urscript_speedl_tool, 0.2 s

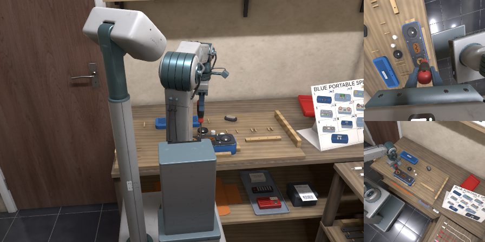R 67 553 1101, -2 100 1, -9 1 -100, 31. Base. Camera 820, -1 49 87, 100 2 0

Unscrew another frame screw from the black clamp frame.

speedl(in_tool([-0.001, 0.006, -0.004, 0.04, 0.02, 2.21]), a=5)
rq_move(255)
set_base([0.000, 0.000, 0.00])
